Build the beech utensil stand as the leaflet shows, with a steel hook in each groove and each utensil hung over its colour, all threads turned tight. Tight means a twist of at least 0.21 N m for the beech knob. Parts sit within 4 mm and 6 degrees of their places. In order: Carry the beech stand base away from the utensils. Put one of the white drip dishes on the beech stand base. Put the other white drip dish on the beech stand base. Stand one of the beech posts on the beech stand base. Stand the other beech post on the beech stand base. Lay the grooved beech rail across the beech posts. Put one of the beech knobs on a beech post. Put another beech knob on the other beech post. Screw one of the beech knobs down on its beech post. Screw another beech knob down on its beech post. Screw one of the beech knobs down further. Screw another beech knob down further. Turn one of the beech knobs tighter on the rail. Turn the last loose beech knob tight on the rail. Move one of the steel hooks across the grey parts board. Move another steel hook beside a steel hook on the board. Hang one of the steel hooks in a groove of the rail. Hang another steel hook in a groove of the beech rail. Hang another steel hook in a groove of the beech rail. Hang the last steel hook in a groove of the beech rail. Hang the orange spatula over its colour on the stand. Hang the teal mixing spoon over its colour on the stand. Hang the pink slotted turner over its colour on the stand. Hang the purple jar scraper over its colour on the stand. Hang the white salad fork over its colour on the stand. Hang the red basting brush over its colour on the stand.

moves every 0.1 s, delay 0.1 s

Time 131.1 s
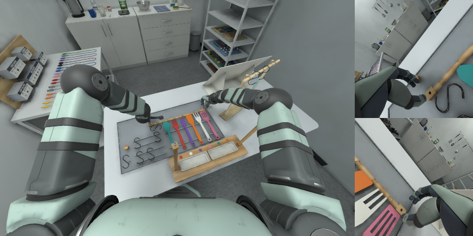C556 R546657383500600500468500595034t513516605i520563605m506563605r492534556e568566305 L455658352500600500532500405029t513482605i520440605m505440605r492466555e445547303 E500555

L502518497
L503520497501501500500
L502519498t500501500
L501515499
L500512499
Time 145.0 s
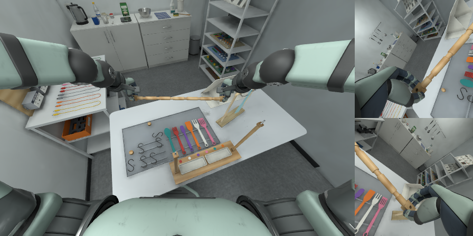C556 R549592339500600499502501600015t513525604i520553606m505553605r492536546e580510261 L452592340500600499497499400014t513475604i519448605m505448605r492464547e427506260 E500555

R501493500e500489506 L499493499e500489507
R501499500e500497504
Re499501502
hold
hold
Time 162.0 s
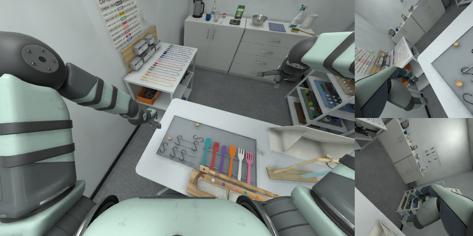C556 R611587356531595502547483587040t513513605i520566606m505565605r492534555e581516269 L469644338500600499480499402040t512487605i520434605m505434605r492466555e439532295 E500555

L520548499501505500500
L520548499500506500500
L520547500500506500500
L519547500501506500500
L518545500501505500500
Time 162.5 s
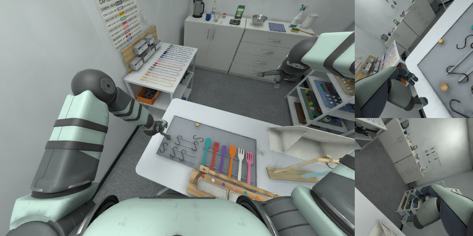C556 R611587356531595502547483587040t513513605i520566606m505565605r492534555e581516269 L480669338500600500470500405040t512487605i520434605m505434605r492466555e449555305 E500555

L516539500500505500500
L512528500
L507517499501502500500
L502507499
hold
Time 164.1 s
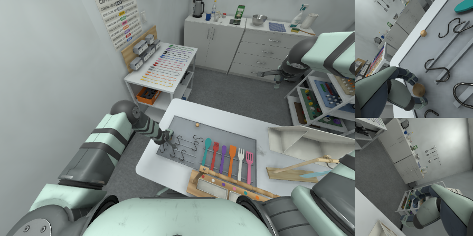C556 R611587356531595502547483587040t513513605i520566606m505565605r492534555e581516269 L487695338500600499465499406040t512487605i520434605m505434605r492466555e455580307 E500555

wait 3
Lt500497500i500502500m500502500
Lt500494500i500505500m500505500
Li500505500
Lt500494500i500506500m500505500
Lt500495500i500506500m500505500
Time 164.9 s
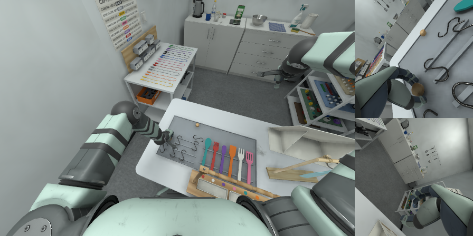C556 R611587356531595502547483587040t513513605i520566606m505565605r492534555e581516269 L487695338500600500465500406031t512482605i520439605m505438605r492466555e455580307 E500555

Lt500495500i500506500m500505500
Lt500495500i500506500m500505500
Lt500499500i500502500m500502500
Lt501495498i499502499m500501499
Lt501490497i499504498m500503498r500500498
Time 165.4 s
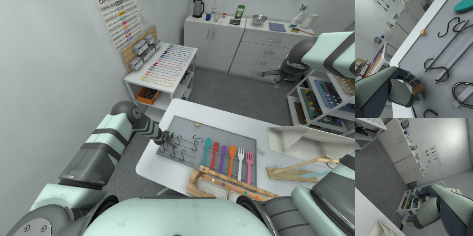C556 R611587356531595502547483587040t513513605i520566606m505565605r492534555e581516269 L487695339500600500465500406023t512480605i520444606m505443606r492466555e455580307 E500555

Lt501486496i499505498m500505498
Lt501488497r500500497
Li499506499
Lr500500498
Lr500500498
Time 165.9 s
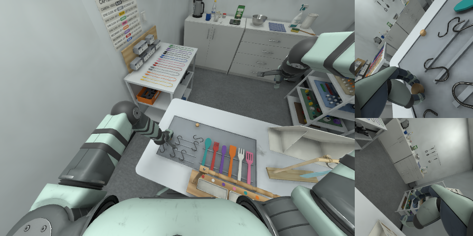C556 R611587356531595502547483587040t513513605i520566606m505565605r492534555e581516269 L487695338500600500465500406021t513477604i520444605m505443605r492466552e455580307 E500555

R498500499 L499498499
R495504499500499500500 L499493499r500500498
R490511499499497501500 L499485500
R482522500499494502500 L498475500r500500498
R475532502499492503500 L494467500500499500500
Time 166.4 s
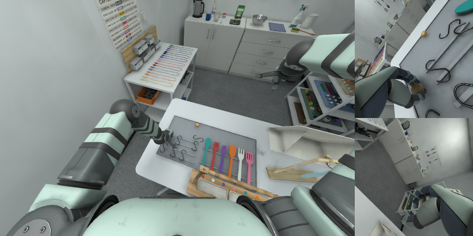C556 R608590356530595502544484588040t513513605i520566606m505565605r492534555e582517271 L487691339500600500465500406021t513478604i520444605m505443605r492466550e454575307 E500555

R470539503498490504500 L485463501501496501500
R466542503498489504500 L475461503501494502500r500499499
R466543503498489504500 L466461505501492503500e479464496
R465543503498489504500 L461462506501491503500
R466543502499489504500 L461463506502490503500
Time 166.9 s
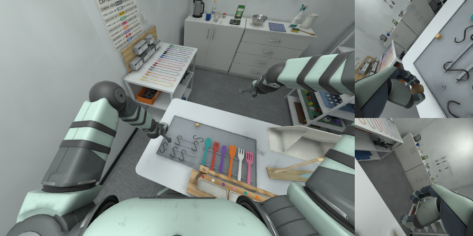C556 R592612359523597504528490596040t513513605i520566606m505565605r492534555e582524280 L475671341497600501474500403021t513478604i520444605m505443605r492465548e446555305 E500555

R466543502499489504500 L461462506502490503500r500499499
R468543503498489504500 L461462506502490503500
R468543504498489504500 L461462506502490503500
R467544503498488504500 L461462506502490503500
R467544503498488504500 L461462506501490503500
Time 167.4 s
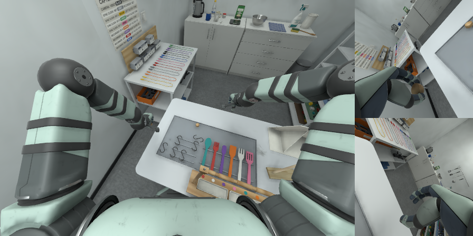C556 R575636361515599504508494600040t513513605i520566606m505565605r492534555e580537292 L454651345491600504492503400021t513478604i520444605m505443605r492464547e436537298 E500555

R466544503498489504500 L460462506501490504500
R467543503499489504500 L462462506502491503500
R468543503499489504500 L461462506502491503500
R468543503498489504500 L461462506502490503500
R467543503498489504500 L462462506502490504500
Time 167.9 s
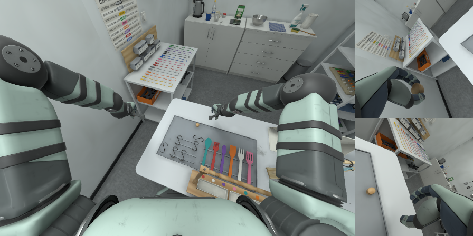C556 R557660364508600503487498599040t513513605i520566606m505565605r492534555e573556302 L433631349485599505509506401021t513478604i520444605m505443605r492464547e429524286 E500555

R468544503498489504500 L462462506502490504500
R470540503499490504500 L462463506501491503500
R472537503499491504500 L461462506501491503500
R480526502499493503500 L461462505502490504500
R488517500 L461461505502490504500
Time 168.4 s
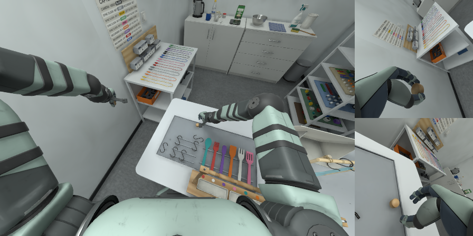C556 R541682366501600500469500595040t513513605i520566606m505565605r492534555e565576306 L412611353478597504526510404021t513478604i520444605m505443605r492464547e425516276 E500555

R495507500500498501500 L462461506502490503500
L463462506502491503500
L465464505502491504500
L468468505502492504500e497500500
L478477504501494502500
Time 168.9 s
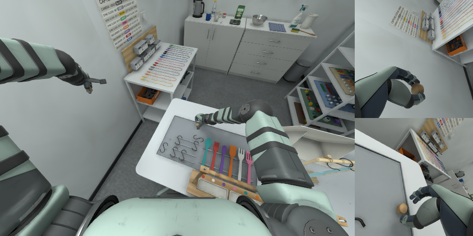C556 R539685366500600500467500594040t513513605i520566606m505565605r492534555e564579306 L392592357471596503542516411021t513478604i520444605m505443605r492464547e423513272 E500555

L486486502501496501500
L493493499
hold
hold
hold
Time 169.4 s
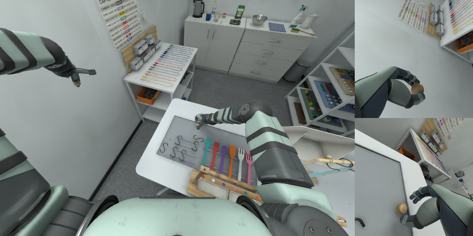C556 R539685366500600500467500594040t513513605i520566606m505565605r492534555e564579306 L387587358470595503546517413021t513478604i520444605m505443605r492464547e423513271 E500555

L501499499
hold
R501499499 L502499499
L502499499
hold
R501499499
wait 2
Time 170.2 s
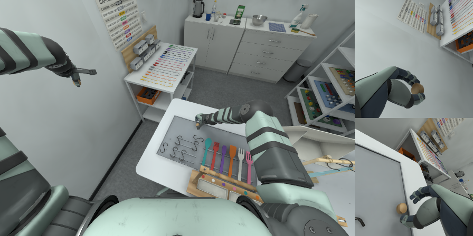C556 R539685366500600500467500594040t513513605i520566606m505565605r492534555e564579306 L387587358470595503546517413021t513478604i520444605m505443605r492464547e423513271 E500555

R500504500
R500510502
R499519504
R499523505 Lt501490498
R500520502
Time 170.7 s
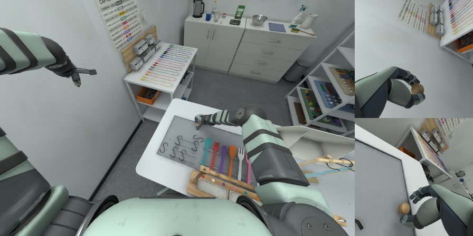C556 R539692368500600500467500594040t513513605i520566606m505565605r492534555e562587305 L387587358470595503546517413021t513478604i520444605m505443605r492464547e423513272 E500555

R500513500
hold
hold
R501499499
hold
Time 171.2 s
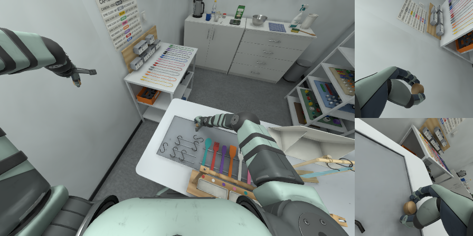C556 R539696369500600500467500594040t513513605i520566606m505565605r492534555e561592304 L387587358470595503546517413021t512478604i520445605m505443605r492464547e423513272 E500555

Rt500502500i500497500m500498500
Rt500506500i500494500m500495500
Rm500495500
Rt500505500i500494500m500495500
Rt500505500i500494500m500495500
Rt500505500i500494500m500495500
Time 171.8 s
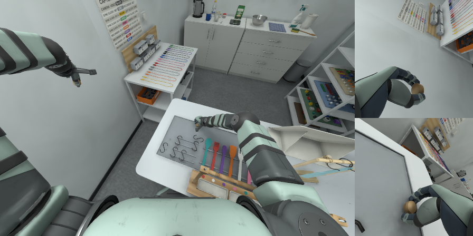C556 R539696369500600500467500594028t513518605i520559606m505560605r492534555e561592304 L387587358470595503546517413021t512478604i520445605m505443605r492464547e423513271 E500555

Rt500505500i500494500m500495500
Rt500500499i500498500
Rt500505499i499497499m500498499
Rt501510497i499496498m500497498r500500498
Rt501514497i499495498m500496498
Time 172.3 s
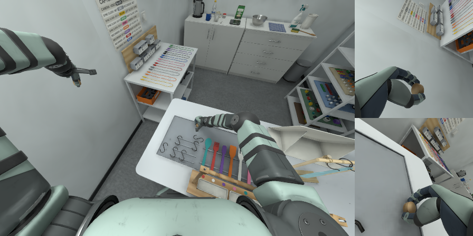C556 R539696369500600500467500594023t513520605i520555606m505556606r492534555e561592304 L387587358470595503546517413021t512478604i520445605m505443605r492464547e423513272 E500555

Rr500500497
Ri499494498m500495498
Rr500500498
Rr500500498
R500498499
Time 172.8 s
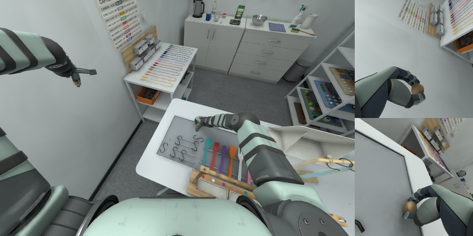C556 R539696369500600500467500594021t513522604i520555605m505556605r492534552e561592304 L387587358470595503546517413021t512478604i520445605m505443605r492464547e423513271 E500555

R501493499i499494499r500500498
R501486499
R501476498r500500498e508479504
R501467497500499499500
R502460493500497499500
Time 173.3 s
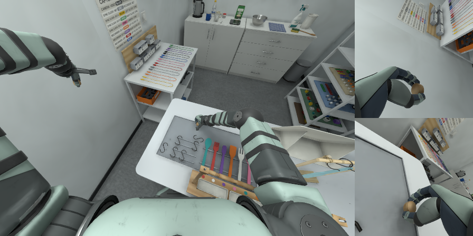C556 R539688368500600500467500594021t513522604i520555606m505556605r492534549e564582305 L387587358470595503546517413021t512478604i520445605m505443605r492464547e423513271 E500555

R503456488500495500500r500501499
R505453483500493500500
R506451480500491500500
R506450479500490500500
R506451479499490500500r500501499
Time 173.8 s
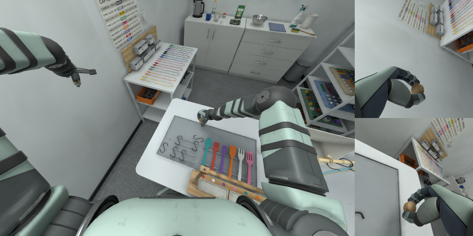C556 R541664361501600501455500590021t513522604i520555606m505556605r492535548e572556302 L387587358470595503546517413021t512478604i520445605m505443605r492464547e423513271 E500555

R505451479499491500500
R506451479499491500500e517461478
R505451480500491501500e517463475
R506451480500490501500e513465473
R506451479499490500500e510466471
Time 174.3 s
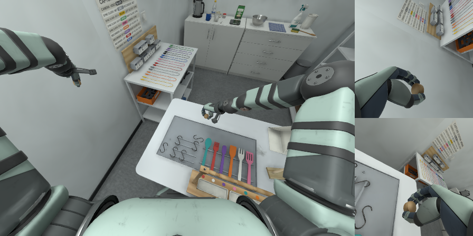C556 R543639350500600501441499581021t513522604i520555606m505556605r492536547e580534290 L387587358470595503546517413021t512478604i520445605m505443605r492464547e423514272 E500555

R505450479499491500500
R505451480500491500500
R506452480500491500500
R505451480499490500500
R505451480499490500500
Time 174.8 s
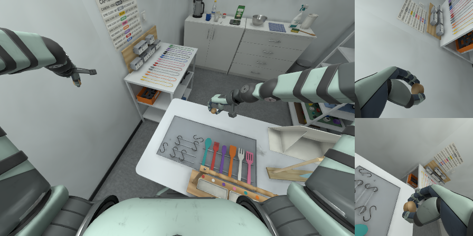C556 R546613340500600500428500569021t513522604i520555606m505556605r492536547e584518271 L387587358470595503546517413021t512478604i520445605m505443605r492464547e423514272 E500555

R505454481500491500500
R504460483500493500500
R503471487500495500500
R502482492499497499500
R501492496499498500500
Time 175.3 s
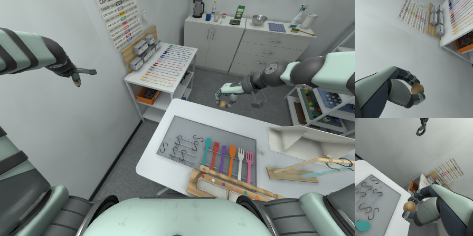C556 R548592332500600500419500559021t513522604i520555606m505556605r492536547e585511257 L387587358470595503546517413021t512478604i520445605m505443605r492464547e423514272 E500555

R500497499500499500500
hold
hold
hold
hold
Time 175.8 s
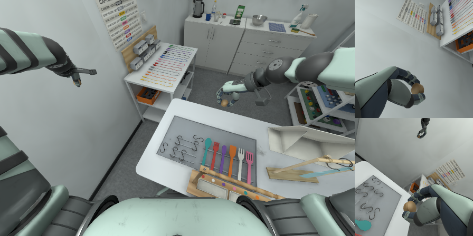C556 R548591331500600500418500558021t513522604i520555606m505556605r492536547e585511256 L387587358470595503546517413021t512478604i520445605m505443605r492464547e423514272 E500555

hold
R500500498
hold
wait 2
B498499498
B491494493
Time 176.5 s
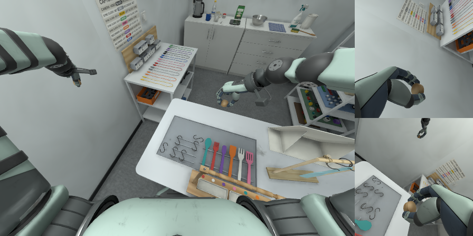C556 R548591331500600500418500558021t513522604i520555606m505556605r492536547e586511256 L387587358470595503546517413021t512478604i520445605m505443605r492464547e423514272 E500555

B481488486
B470482478
B461477471
B454472466
B449469462
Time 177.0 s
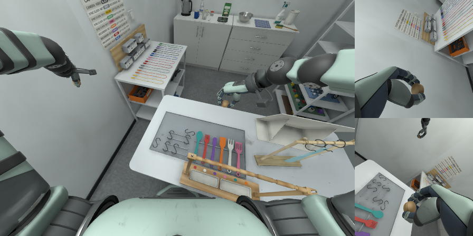C556 R549591330500600500418500558021t513522604i520555606m505556605r492536547e586511255 L387586357470595503546517413021t512478604i520445605m505443605r492464547e423513270 E500555

B444467459
B442467457
B443467457
B445468458
B449470462
